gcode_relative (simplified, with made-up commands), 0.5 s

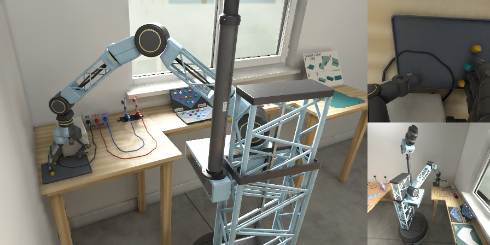R 375 710 30, 1 1 -100, -14 99 1, 92, tips 0 -25 158, 30 91 178, 0 90 178, -30 91 178. Base. Camera -785 579 773, 84 -29 -46, -31 -95 3

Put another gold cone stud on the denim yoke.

G91 G1 X-12.8 Y-40.1 Z-0.9 A-0.2 B-0.1 C-2.3 S92.4
M100 (ring) 0.0 0.9 -0.2
